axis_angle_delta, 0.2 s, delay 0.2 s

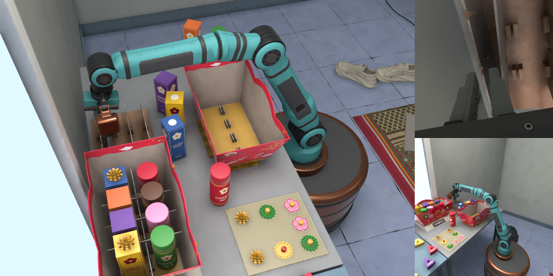R 891 -254 122, 19 -7 -98, -92 34 -20, 15. Base. Camera 1160 734 1188, -38 -51 -77, -81 59 1

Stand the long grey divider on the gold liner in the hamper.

position: 0.3 -0.1 -1.3
base: 0.0 0.0 0.0
